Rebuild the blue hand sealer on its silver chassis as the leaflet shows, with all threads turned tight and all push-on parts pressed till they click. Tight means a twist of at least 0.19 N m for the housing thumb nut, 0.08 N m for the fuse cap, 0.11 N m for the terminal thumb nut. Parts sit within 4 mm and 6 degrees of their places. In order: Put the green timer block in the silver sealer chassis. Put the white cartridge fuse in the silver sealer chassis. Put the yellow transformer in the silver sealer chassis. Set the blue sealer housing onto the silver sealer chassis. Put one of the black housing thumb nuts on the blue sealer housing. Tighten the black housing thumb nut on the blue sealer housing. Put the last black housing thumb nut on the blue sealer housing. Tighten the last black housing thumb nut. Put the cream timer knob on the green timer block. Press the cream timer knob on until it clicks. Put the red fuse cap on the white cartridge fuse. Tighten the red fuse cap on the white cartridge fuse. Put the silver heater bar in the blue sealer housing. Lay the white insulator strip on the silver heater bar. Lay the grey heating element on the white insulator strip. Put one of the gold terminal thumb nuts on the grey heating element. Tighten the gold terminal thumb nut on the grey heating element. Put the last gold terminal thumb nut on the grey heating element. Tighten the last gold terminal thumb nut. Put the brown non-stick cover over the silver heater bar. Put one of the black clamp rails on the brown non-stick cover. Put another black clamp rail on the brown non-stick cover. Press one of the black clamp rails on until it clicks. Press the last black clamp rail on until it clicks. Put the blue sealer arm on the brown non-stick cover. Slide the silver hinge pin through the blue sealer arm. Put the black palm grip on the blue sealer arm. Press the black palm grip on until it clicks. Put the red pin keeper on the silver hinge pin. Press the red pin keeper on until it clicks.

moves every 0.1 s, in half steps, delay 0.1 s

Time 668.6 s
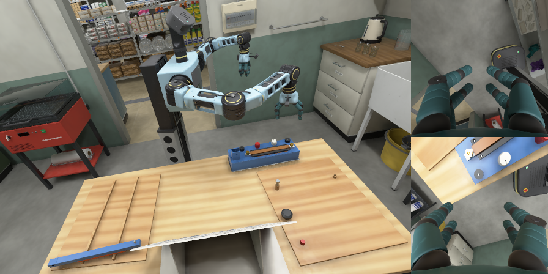C536 R584645474509600503405508531085t519447632i519549631m481552631r481449631e514600434 L549632598500600500460500408024t518520631i519480631m481481631r481520631e493592649

R474498472506416501500t500503500i500495500m500496500r500504500
R474498472504414502500t500503500i500495500m500496500r500504500
R472498473505414504500t500503500i500495500m500496500r500504500
R474498475505414504500t500503500i500495500m500496500r500504500
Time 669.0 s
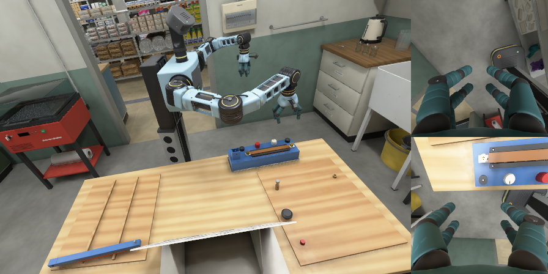C536 R581645470506599508401507486076t519451632i519543631m481548631r481453631e511600429 L549632598500600500460500408024t518520631i519480631m481481631r481520631e493592649

R475500474504416505500t500503500i500495500m500496500r500505500
R475500474504416505500t500503500i500495500m500496500r500505500
R475500474504416505500t500503500i500495500m500496500r500505500
R475498474504416505500t500504500i500495500m500496500r500505500
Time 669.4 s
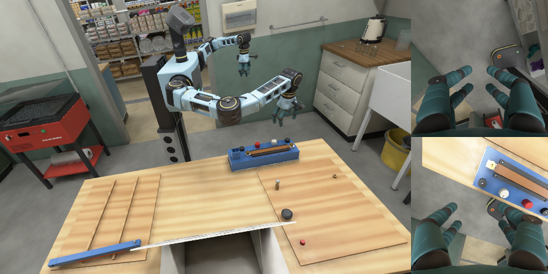C536 R577645467498599512417505444067t519455632i519538631m481544631r481458631e510600427 L549632598500600500460500408024t518520631i519480631m481481631r481520631e493592649

R475498474502416503500i500495500m500496500r500505500
R474498475501416504500t500504500i500495500m500496500r500505500
R474500475501414504500t500504500i500495500m500495500r500505500
R474500475499414506500t500504500i500495500r500505500
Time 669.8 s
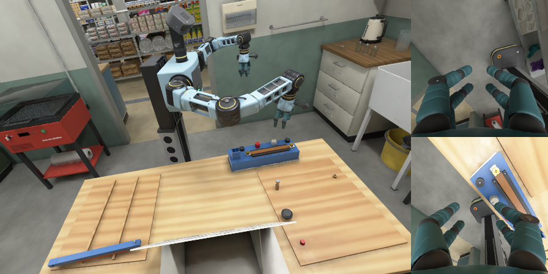C536 R573645463491599511450505413057t519459632i519533631m481539631r481464631e509600425 L549632598500600500460500408024t518520631i519480631m481481631r481520631e493592649

R475500474499414506500t500504500i500495500m500495500r500505500
R475498476499416506500t500504500i500495500m500495500r500505500
R474498475498416507500t500504500i500495500m500495500r500505500
R475498476498416507500t500505500i500495500m500495500r500505500e498488497
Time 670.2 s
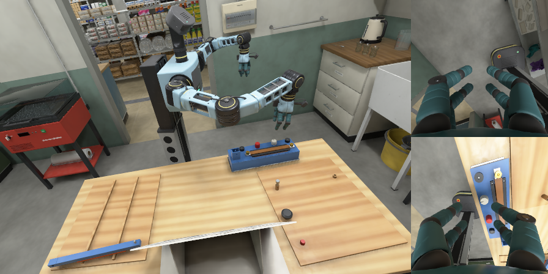C536 R569645459485599505494504400047t519464632i519527631m481534631r481469631e508599425 L549632598500600500460500408024t518520631i519480631m481481631r481520631e493592649

R474498475496416505500t500505500i500495500m500495500r500505500e497478492
R475498476496416505500t500505500i500495500m500495500r500506500e492476489
R472500476496416505500t500506500i500495500m500494500r500506500e490482487
R472500476496416505500t500506500i500495500m500494500r500506500e485490484
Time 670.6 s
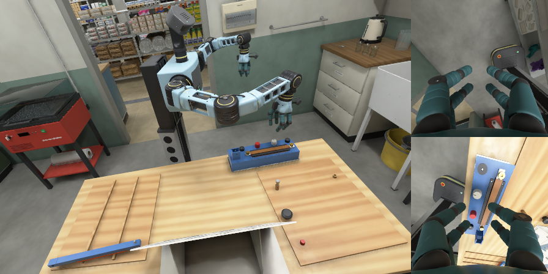C536 R566644455482598495538502408035t519470632i519521631m481529631r481475631e507597423 L549632598500600500460500408024t518520631i519480631m481481631r481520631e493592649

R472504476495414504500t500506500i500495500m500494500r500506500
R474510475497414502500t500506500i500495500m500494500r500506500
R474520475497416502500t500506500i500495500m500494500r500506500
R472534476494416502500t500506500i500495500m500494500r500506500
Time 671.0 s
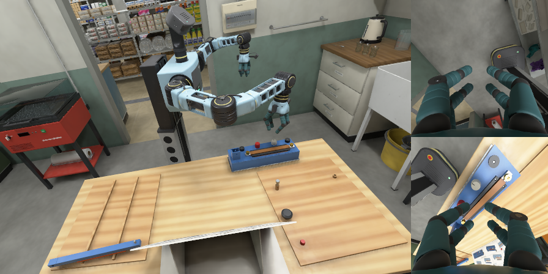C536 R562645451485598485576501434022t519477632i519516631m481522631r481482631e505595420 L549632598500600500460500408024t518520631i519480631m481481631r481520631e493592649

R472546476494416502500t500506500i500495500m500494500r500506500
R472556476494418502500t500506500i500495500m500494500r500506500
R473564478496420501500t500506500i500495500m500494500r500506500
R476562481497428500500t500506500i500495500m500494500r500506500
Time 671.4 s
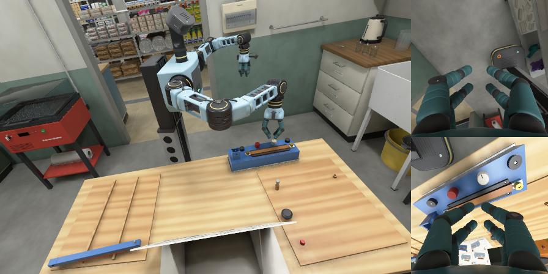C536 R558653447493597477597501474009t519485632i519510631m481515631r481489631e500597416 L549632598500600500460500408024t518520631i519480631m481481631r481520631e493592649

R480554483497440500500t500507500i500495500m500494500r500506500
R483540488497454500500t500507500i500496500m500494500
R487528490497468500500t500506500m500494500
R491516494t500506498i500493497m500492497r500508497
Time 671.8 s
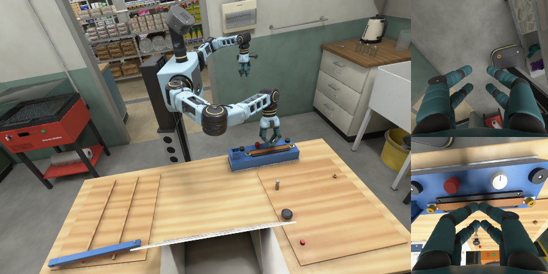C536 R555661444501597474600500506000t519492632i519506632m481509632r481494632e495599412 L548632598500600500460500408024t518520631i519480631m481481631r481520631e493592649

R495508496t500508496i500489495m500489495r500510495
Rt500504498i500495498m500495498r500505498
Rt500504498i500494497m500494497r500506497
hold
Rr500506497
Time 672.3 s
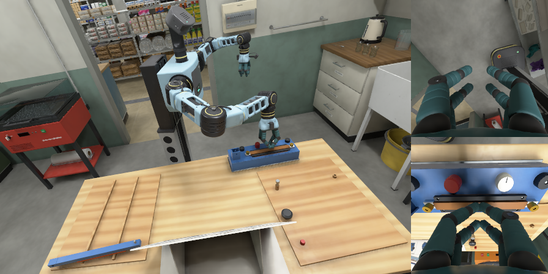C536 R555662444503596474599500511000t519494631i519506631m481507631r481495631e494600411 L549632598500600500460500408024t518520631i519480631m481481631r481520631e493592649

Rt500504498
Rm500494497r500505497
Rt500503498
R500500500m500495497
Ri500495498m500495498
Rr500505498
Rm500495498
Rt500503499
R497498500
Ri500496498
Rm500496498r500504498
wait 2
Rt500502498
hold
Ri500496498
hold
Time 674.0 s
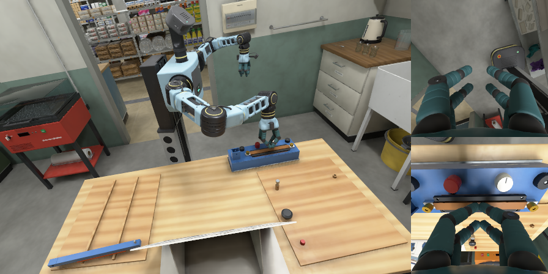C536 R555662444503596474599500511000t519492630i519505631m481507631r481495631e494600411 L549632598500600500460500408024t518520631i519480631m481481631r481520631e493592649

Rt500503499
hold
R498504501502498499500
R498510501
R498518501i500497498
R498524501t500502499
R498526501r500503498
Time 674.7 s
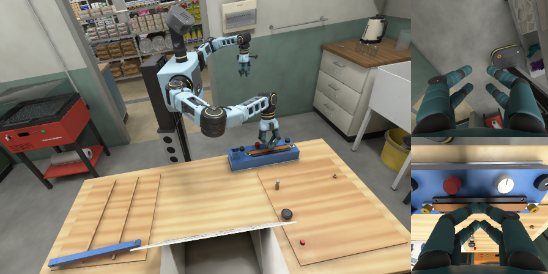C536 R555664444503597474599500512000t519493630i519505631m481507631r481495631e494601411 L548632598500600500460500408024t518520631i519480631m481481631r481520631e493592649

R500524500
R499522498m500497498
R497522500
R497526500t500513494i500481490m500481489r500519489
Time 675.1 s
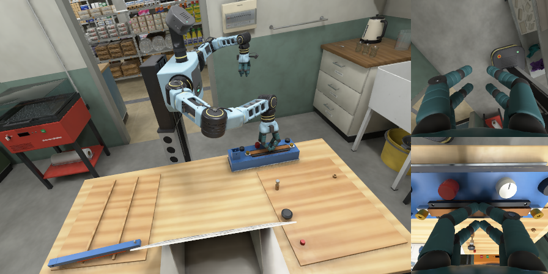C536 R555667444503597474599500512000t518493630i519506630m481507631r481494630e494602411 L548632598500600500460500408024t518520631i519480631m481481631r481520631e493592649

R499528498t500523486i500467476m500467476r500533475
R500528497t501528481i500461467m500461467r500539466
Rt501527482i500462468r500538467
hold
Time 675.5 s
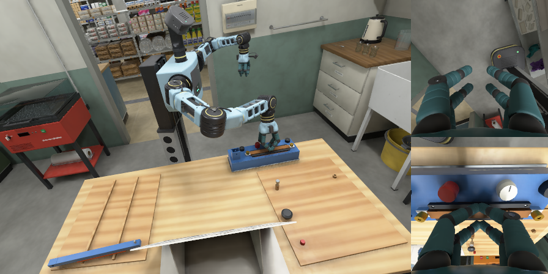C536 R555668445504597475599499512000t518495628i519504629m481506630r481496629e494602412 L548632599500600500460500408024t518520631i519480631m481481631r481520631e493592649

Rt500498503i500502503m500500502r500499502
Rt500499503i500501503m500499502
hold
Rt501501502i500499502r500502500
R498522494t501506497i500488494m500484492r500517492
R498514494t501517490i500473482m500468478r500532478
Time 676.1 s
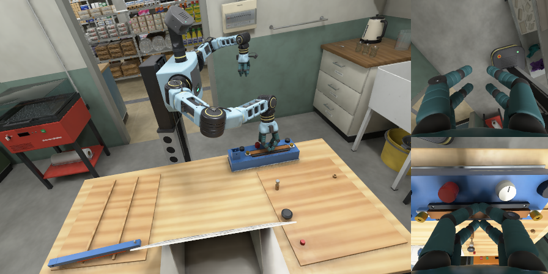C536 R555667445504597476599499512000t517495630i519505630m481507632r481493632e494602412 L548632599500600500460500408024t518520631i519480631m481481631r481520631e493592649

R498502491497500502500t501526481i500461467m500458463r500542463
R497486490t501526482i500462468
R498476481m500459464r500540464
R500474470
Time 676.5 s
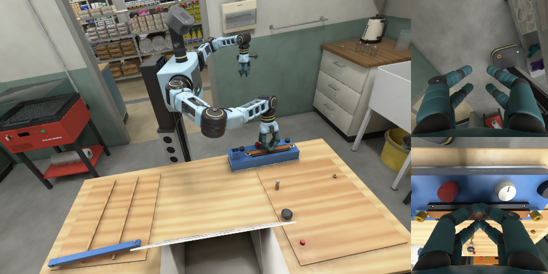C536 R556668445503597475599500512000t518495629i519504629m481505631r481496631e494602411 L549632598500600500460500408024t518520631i519480631m481481631r481520631e493592649

R500480460
R502490453
R502502456
R502512466
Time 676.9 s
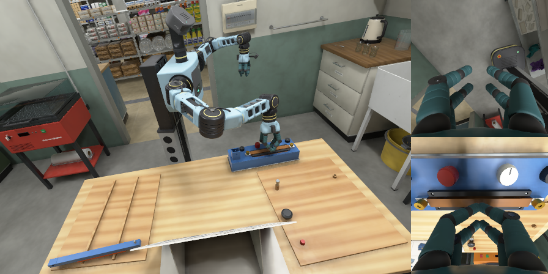C536 R556664439503597475599500512000t518495629i519504629m481505631r481496631e492601410 L548632598500600500460500408024t518520631i519480631m481481631r481520631e493592649

R502520479
R499522488t500520487i500468476m500465472r500534472
R498522497t500515492i500476484m500473481r500527481
R497522500t500508495i500485491m500481488r500518488
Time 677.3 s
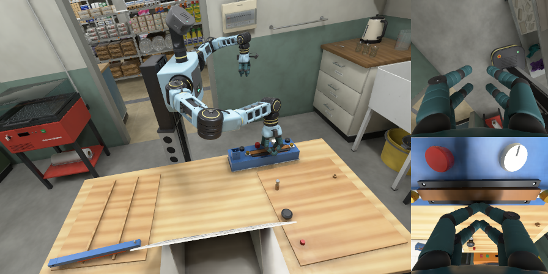C536 R556667435503597475599500512000t518495629i519504629m481505631r481496631e491601409 L549632598500600500460500408024t518520631i519480631m481481631r481520631e493592649

R497524500t500502499i500494497m500491495r500508495
R497528500t501512494i500481488m500477485r500523485
Rt501522486i500468475m500464470r500536470
Rt501525483i500464470m500460465r500539465
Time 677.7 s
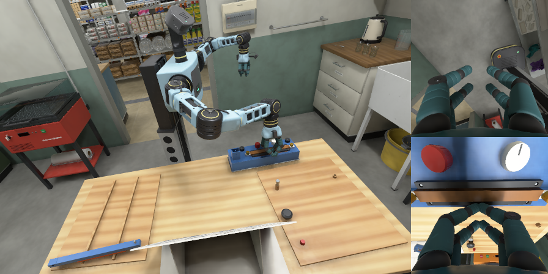C536 R556668435503597475599500512000t518494628i519504628m481505631r481495631e491602409 L548632598500600500460500408024t518520631i519480631m481481631r481520631e493592649

Rt501525484r500539466
Ri500464471r500539466
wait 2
R497504500t500525484i500463471m500460466r500540466
R497486502498500501500
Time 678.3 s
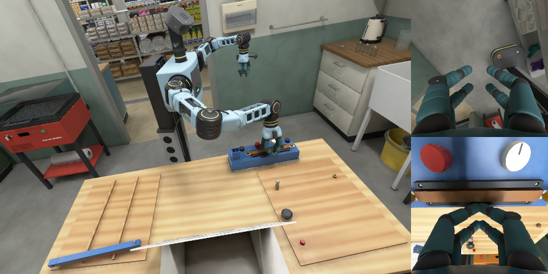C536 R556668435504597475599499512000t518495628i519504628m481505630r481496630e491602409 L548632598500600500460500408024t518520631i519480631m481481631r481520631e493592649

R496474511
R492468523t501526484i500463470
R491470537i500463469
R489478546
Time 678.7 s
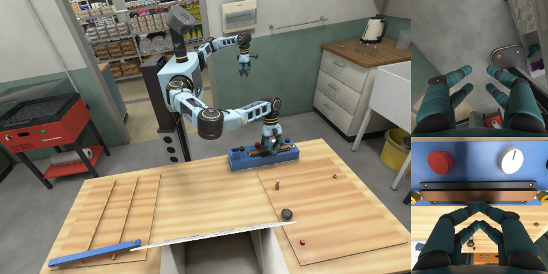C536 R556665437503597475599500512000t518495629i519504629m481505630r481496630e491601409 L549632598500600500460500408024t518520631i519480631m481481631r481520631e493592649

R493486543
R494492535t500526483
R497496522
Rt500523485i500466472m500463469r500537469
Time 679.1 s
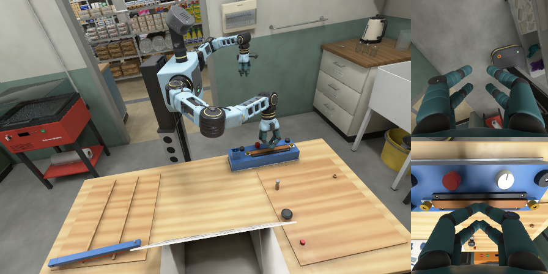C536 R555663443503597475599500512000t519495629i519504629m481505630r481496630e493600410 L549632598500600500460500408024t518520631i519480631m481481631r481520631e493592649

R496498505t500517490i500473480m500469478r500530478
Rt500511494i500481488m500477486r500522486
Rt500505497i500490494m500487492r500513492
Rt500498500i500500499m500497498r500503498
Rt500498500i500501499m500498498r500502498
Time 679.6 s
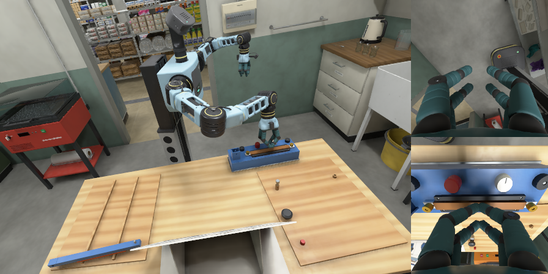C536 R555662444503597475599500512000t518493629i519505629m481506631r481495630e493600411 L548632598500600500460500408024t518520631i519480631m481481631r481520631e493592649

R497494500
R497486500
R497476500t500510495i500484491m500482489r500518489
R497470500t500520488i500471479m500469476r500531476
R497470500t500522485i500468474m500466471r500534471
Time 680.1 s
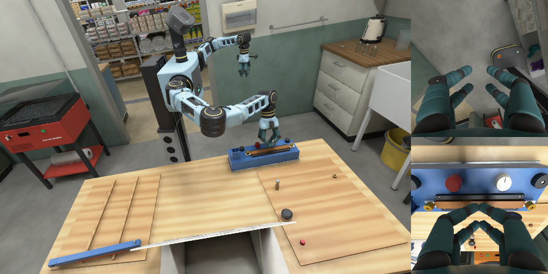C536 R555661444503597475599500512000t518493629i519505628m481506630r481494630e493600411 L549632598500600500460500408024t518520631i519480631m481481631r481520631e493592649

R499474498t500516490i500477483m500474480r500526480
R499482498t500509495i500485490m500482488r500518488
Rt500502499i500494497m500491495r500508495
Rt500496502i500504501m500501500r500499500
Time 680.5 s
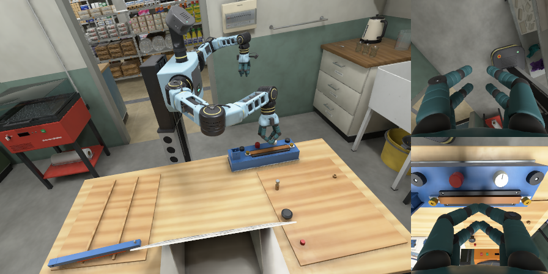C536 R555657444503597475599500512000t518494628i519504627m481505629r481495628e493599410 L548632598500600500460500408024t518520631i519480631m481481631r481520631e493592649

Rt500496502i500504502m500502501r500498501
Rm500501500r500499500
Rt500504498i500494497m500493496r500507496
Rt500517491i500477485m500477484r500523484
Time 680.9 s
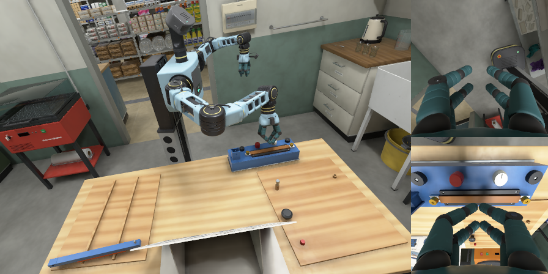C536 R555656444503597475599500512001t518490630i519507629m481508629r481493629e493598410 L549632598500600500460500408024t518520631i519480631m481481631r481520631e493592649

Rt500526483i500465471m500467470r500533470 B496498492
Rt500521487i500471478m500472476r500528476 B488495477
Rt500514492i500479486m500479485r500521485 B478492458
Rt500508496i500488493m500487492r500513492 B471489444
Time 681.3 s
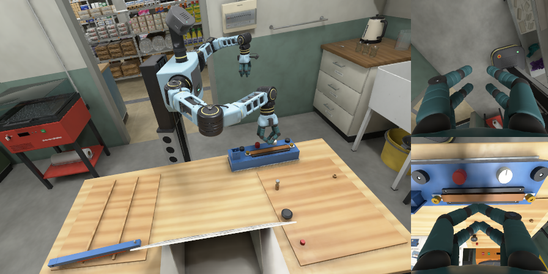C536 R552656441502597474600501509000t518494627i519503627m481505627r481496626e488598409 L549632595499600500457499410024t518520631i519480631m481481631r481520631e494592647

Rt500501500i500497499m500495499r500505499 B467487437
Rt500496502i500505502m500502502r500498502 B467488439
Rr500498502 B472490448
R504500505498500501500 B481493463
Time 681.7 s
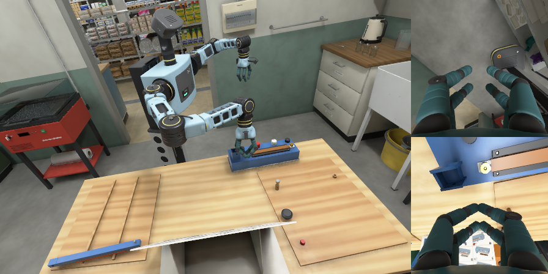C536 R521656422498597475600500493000t518491629i519505628m481507628r481494628e454598401 L544631574500600500443500418024t518520631i519480631m481481631r481520631e500592635

Rt500508496i500489494m500488493r500512493 B491496481
Rt500520489i500473482m500473481r500526481
R504500502t500525483i500466471m500466469r500534469
Rt500519488i500473479m500472477r500527477
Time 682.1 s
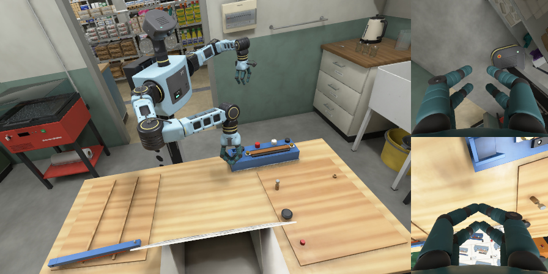C536 R508656416496597475599500486000t518493628i519504627m481506627r481495627e441598400 L542632566500600500437500422024t518520631i519480631m481481631r481520631e503592630

Rt500512493i500481487m500480486r500520486
Rt501506497i500490494m500488493r500512493
Rt501500500i500499499m500496499r500504499
Rt500495502i500506502m500502502r500498502
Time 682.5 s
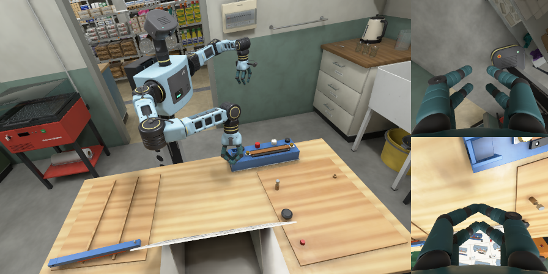C536 R509656416496597474599500486000t518493628i519503626m481505627r481495627e441598400 L542632567500600500437500422024t518520631i519480631m481481631r481520631e502592630

Ri500505502
Rr500499501
Rt500510496i500487494m500486493r500513493
Rt500522488i500471481m500471479r500529479
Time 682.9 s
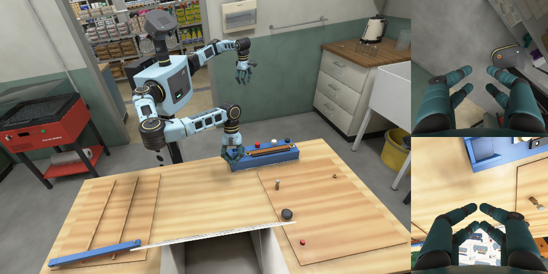C536 R509656416496597474599500486004t518488629i519508628m481508629r481493629e441598400 L543632566500600500437500422024t518520631i519480631m481481631r481520631e502592630

Rt500526483i500465471m500465469r500535469
Rt500519488i500473480m500472477r500529477
Rt500513493i500481487m500479485r500521485
Rt500507497i500490494m500488493r500513493
Rt500500501i500499499m500496498r500504498
Rt500496502i500505503m500502502r500498502
Rt500496502
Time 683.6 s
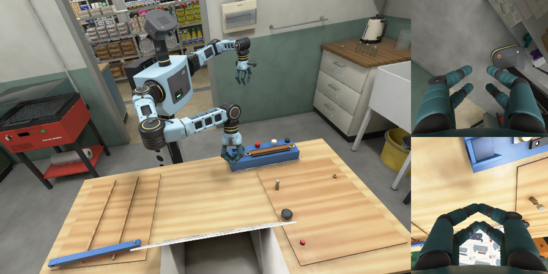C536 R509656416496597474599500486000t518492628i519504627m481506627r481495627e441598400 L542632566500600500437500422024t518520631i519480631m481481631r481520631e502592630

hold
Rt500511494i500484491m500483490r500517490
Rt500523486i500469477m500468476r500531476
Rt500525483i500467471m500465469r500534469
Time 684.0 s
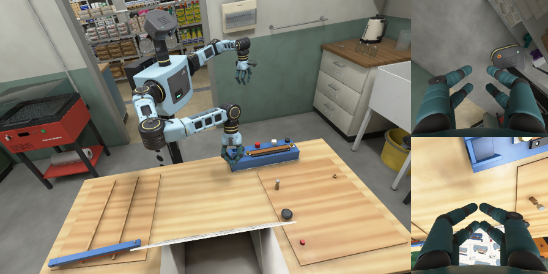C536 R509656416496597474599500486000t518491629i519505628m481506629r481494628e441598400 L542632566500600500437500422024t518520631i519480631m481481631r481520631e502592630

Rt500518490i500475481m500473479r500527479
Rt501511494i500483489m500481487r500519487
Rt501505498i500492495m500489493r500511494
Rt500499501i500501500m500497499r500502499
Rt500496502i500506502m500502501r500498501
Ri500505502r500498501
Rt500501499i500499499m500495498r500504498
Rt500509496i500488494m500487493r500513493
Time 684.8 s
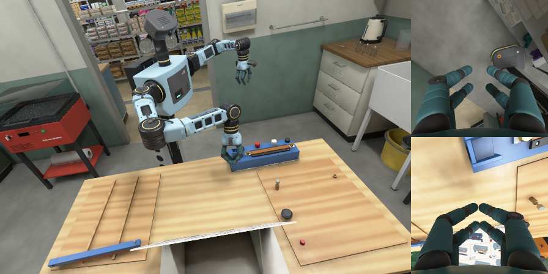C536 R509656416496597474599500486002t518490629i519507628m481508628r481493628e441598400 L542632566500600500437500422024t518520631i519480631m481481631r481520631e502592630

R492500496500506500500t500503498i500494497m500495497r500504497
R484500492500514500500t500488502i500512503m500514502r500486502
R470502483502526499500t500479503i500524504m500526503r500474503
R456502475502540499500i500523504m500523503
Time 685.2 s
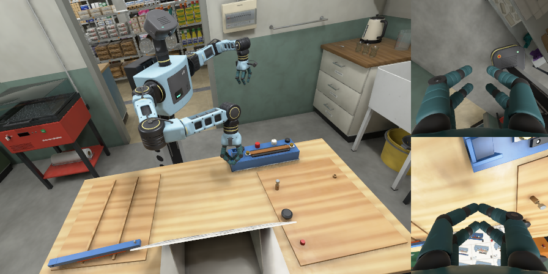C536 R508656416495597474599500483000t519490628i519506627m481508628r481492628e440598399 L542632567500600500437500422024t518520631i519480631m481481631r481520631e502592630

R438504464504556499500t500490501i500514502m500514502r500486502
R425506457504568499500m500504501r500496501
R415506451504578499500t500501500i500501500m500500501
R410508448503584498500m500498500r500502500
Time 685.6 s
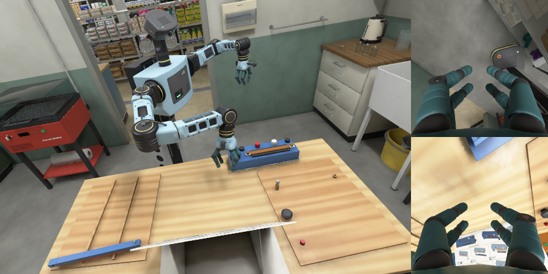C536 R500657411490597478591500459039t519472631i519527631m481529631r481471631e433599397 L542632567500600500437500422024t518520631i519480631m481481631r481520631e502592630

R406506446503586498500i500499500r500502500
R406508446505588496500t500501500m500498499r500502500
R403508445505588496500m500498500r500502500
R405508444502588496500
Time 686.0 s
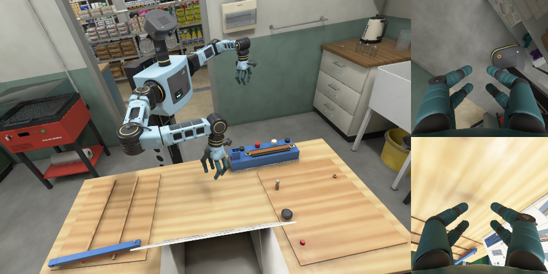C536 R486658403483598486564500423037t519473631i519527631m481528631r481472631e420598396 L542632566500600500437500422024t518520631i519480631m481481631r481520631e502592630

R403506445502588496500t500501500i500499500
R405506447500588497500m500499500r500501500
R405506447499588496500
R405508447499588496500m500499500r500501500
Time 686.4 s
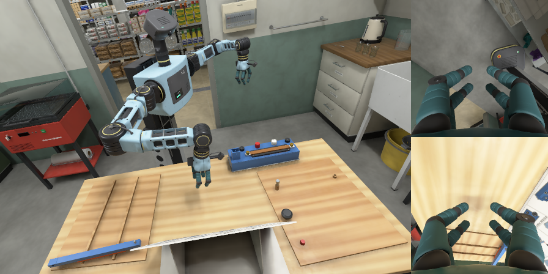C536 R472659394482598496521500402035t519474631i519526631m481526631r481473631e405597397 L542632566500600500437500422024t518520631i519480631m481481631r481520631e502592630

R403508445499588496500r500501500
R403506445499588496500
R403506445499588496500
R405506447496588495500e428484534
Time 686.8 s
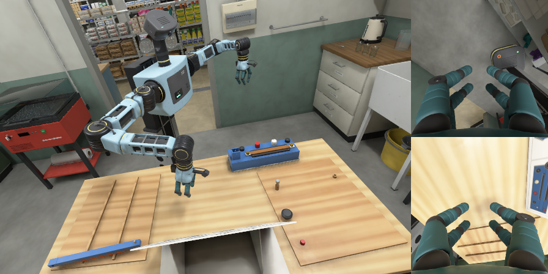C536 R457661386485599505474500403035t519475631i519526631m481526631r481474631e392594400 L542632566500600500437500422024t518520631i519480631m481481631r481520631e502592630

R405508447496588495500e432492536
R403508448495588496500e436494538
R403508448496588498500e443492538
R403508448496588498500
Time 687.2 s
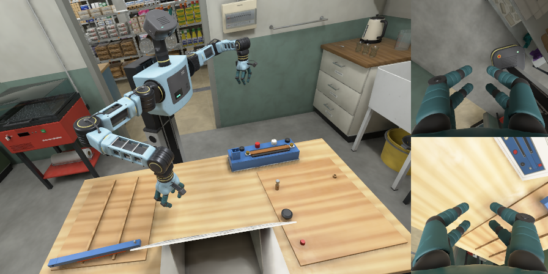C536 R443662377491599509432500426035t519475631i519526631m481525631r481474631e381592406 L542632566500600500437500422024t518520631i519480631m481481631r481520631e502592630

R403508448496588498500
R404508450496588498500
R403506448494588499500
R404506450494586499500
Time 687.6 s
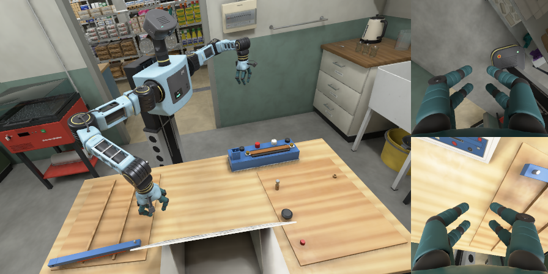C536 R428664369497599510406501466035t519475631i519526631m481525631r481475631e373590411 L542632566500600500437500422024t518520631i519480631m481481631r481520631e502592630

R405506447493586500500
R404506450494588502500e478500521
R403506448494588502500
R406506448494588502500
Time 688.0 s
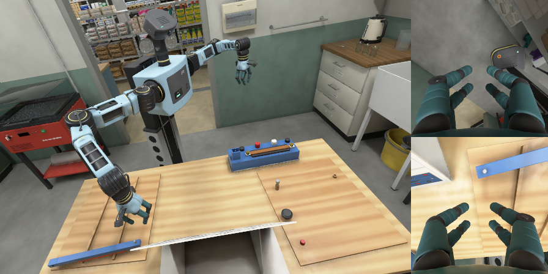C536 R414665360501600508401500512035t519475631i519526631m481525631r481475631e369589415 L542632566500600500437500422024t518520631i519480631m481481631r481520631e502592630

R404508450494588502500
R404508450494588505500
R406506448494588505500e502506496
R406506448495586506500e507510492
